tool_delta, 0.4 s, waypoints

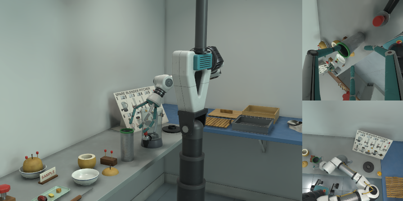R -67 534 1818, -51 78 -36, 83 35 -44, 88, tips 0 -51 200, 43 25 200, -43 25 199. Base. Camera 716, 0 21 98, 100 0 0

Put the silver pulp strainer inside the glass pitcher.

R469459524474561538501t500500500i500500500m500500500 B500500500
